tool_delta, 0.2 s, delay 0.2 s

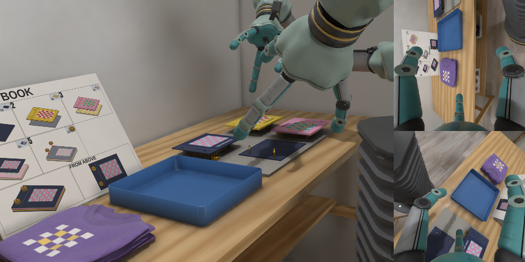R 150 138 1142, -19 68 -71, -93 11 35, 134, tips 0 -37 153, 81 47 141, -81 47 141. L 112 128 648, -25 68 69, 91 41 -8, 142, tips 0 82 147, 71 -41 147, -71 -41 147. Base. Camera 411, -1 24 97, 100 5 0

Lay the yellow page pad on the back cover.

R500500500500500500493t500512495i500500500m500500500 L500500500500500500500 B500500500
